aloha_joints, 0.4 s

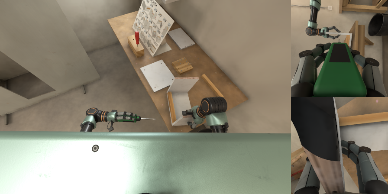R joints -23 11 127 16 -103 7, 287 -243 105, 0 10 -100, 100 2 0, 5, tips 0 -13 145, 12 9 145, -12 10 147. L joints -9 9 71 96 -96 -119, 295 73 101, -7 -100 0, 0 0 -100, 35, tips 0 26 144, 12 -27 146, -12 -26 146. Torso joints 806. Base. Camera 112 2 786, 42 0 -91, 1 -100 0
[-0.165, 0.152, 1.235, 1.679, -1.678, -2.070, 0.28, 0.000, 0.026, 0.144, 0.012, -0.027, 0.146, -0.012, -0.026, 0.146, -0.405, 0.188, 2.218, 0.277, -1.791, 0.114, 0.04, 0.000, -0.013, 0.145, 0.012, 0.009, 0.145, -0.012, 0.010, 0.147, 0.806, 0.000, 0.000, 0.000]

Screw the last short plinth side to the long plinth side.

[-0.164, 0.152, 1.237, 1.677, -1.677, -2.068, 0.16, 0.000, -0.016, 0.120, 0.012, 0.006, 0.132, -0.012, 0.008, 0.131, -0.404, -0.021, 2.206, -0.014, -1.803, -0.038, 0.00, 0.000, 0.021, 0.124, 0.012, -0.016, 0.131, -0.012, -0.015, 0.133, 0.807, 0.000, 0.000, 0.000]
